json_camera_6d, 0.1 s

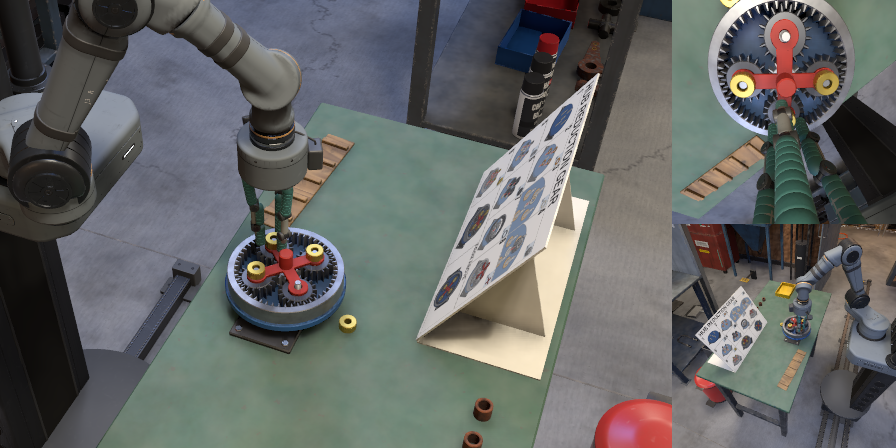R -96 19 1476, -3 71 70, -39 63 -67, 26. Base. Camera 1135, 3 -72 -70
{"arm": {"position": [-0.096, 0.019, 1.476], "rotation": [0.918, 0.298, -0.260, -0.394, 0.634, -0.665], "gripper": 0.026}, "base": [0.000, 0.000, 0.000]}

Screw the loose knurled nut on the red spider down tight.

{"arm": {"position": [-0.096, 0.019, 1.476], "rotation": [0.855, 0.383, -0.351, -0.518, 0.587, -0.622], "gripper": 0.019}, "base": [0.000, 0.000, 0.000]}
